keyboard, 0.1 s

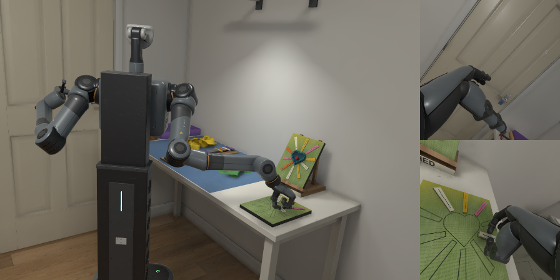R 358 649 1330, 0 100 0, 100 0 4, 1, tips 17 33 108, 25 56 109, 6 45 63, -14 43 57. L -727 302 1856, 42 12 90, 89 11 -44, 96, tips 17 13 122, 29 -106 123, 6 -107 125, -18 -107 121. Camera 683, 2 27 96, 100 -8 0

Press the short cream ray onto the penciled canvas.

R> x1
